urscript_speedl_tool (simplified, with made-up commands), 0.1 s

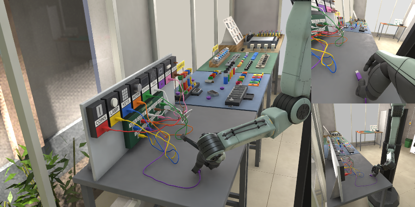R 125 671 985, -35 88 31, 66 -1 75, 17, tips 22 31 129, 23 82 131, 8 52 89, -13 49 80. Base. Camera 1550, -3 36 93, 100 8 0

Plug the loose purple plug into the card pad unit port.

speedl(in_tool([0.012, 0.002, 0.014, -0.06, -0.07, 0.28]), a=5)
rq_move(218)
set_thumb([0.000, 0.000, 0.000])
set_index([0.000, 0.000, 0.000])
set_middle([0.000, 0.000, 0.000])
set_ring([0.000, 0.000, 0.000])
set_base([0.000, 0.000, 0.00])
